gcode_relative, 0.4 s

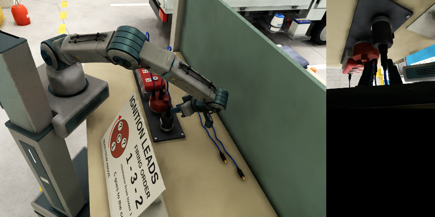R 184 -457 160, 21 70 -68, -96 29 0, 25. Base. Camera -521 -678 839, 68 27 -68, 43 -90 7

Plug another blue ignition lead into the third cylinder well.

G91 G1 X62.1 Y-50.0 Z8.9 A-17.6 B6.4 C-26.2 S51.7
